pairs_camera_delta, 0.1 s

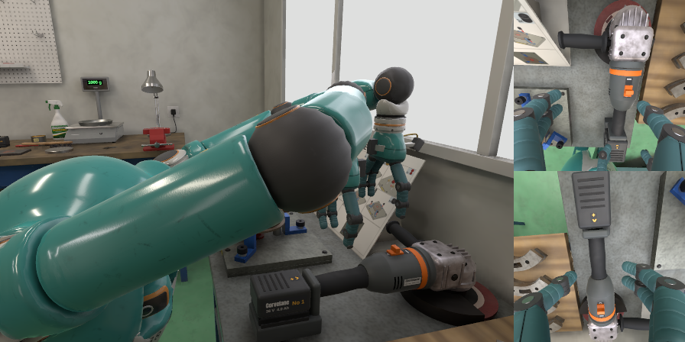R 153 110 606, 2 97 25, -20 -24 95, 64, tips 0 -41 146, 12 40 147, -12 40 147. L 267 61 686, 1 97 26, 21 25 -95, 108, tips 0 63 145, 12 -62 146, -12 -62 147. Base. Camera 455, -1 -97 -26

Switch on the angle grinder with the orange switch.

R: position x=-2 y=+24 z=+4 grip=+1 thumb thumb_x=+0 thumb_y=+0 thumb_z=+0 index index_x=+0 index_y=+0 index_z=-1 middle middle_x=+0 middle_y=+0 middle_z=+0 | L: position x=-10 y=+12 z=+0 grip=+1 thumb thumb_x=+0 thumb_y=+0 thumb_z=+0 index index_x=+0 index_y=+0 index_z=+1 middle middle_x=+0 middle_y=+0 middle_z=+0 | base forward=+0 left=+0 turn_left=+0.0
